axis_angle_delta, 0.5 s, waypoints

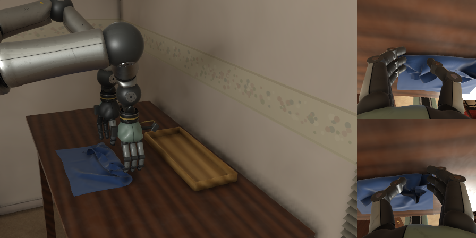R 508 -63 50, 0 -1 -100, -3 -100 1, 45, tips 0 -32 145, 23 30 147, 0 31 147, -23 31 147. L 501 146 50, 0 1 -100, 3 -100 -1, 44, tips 0 32 145, 23 -30 147, 0 -30 147, -23 -30 147. Base. Camera 156 -1133 649, 41 84 -37, 90 -43 4

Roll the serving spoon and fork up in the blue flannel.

right position: -18.6 -1.8 1.0; rotation: -0.33 -0.28 0.90 0.9; gripper: 4.6; thumb: 0.0 0.0 0.0; index: 0.0 0.1 0.0; middle: 0.0 0.0 0.0; ring: 0.0 0.0 0.0
left position: -18.6 1.7 1.1; rotation: -0.17 -0.20 -0.97 1.0; gripper: 4.6; thumb: 0.0 0.0 0.0; index: 0.0 0.0 0.0; middle: 0.0 0.0 0.0; ring: 0.0 0.0 0.0
base: 0.0 0.0 0.0
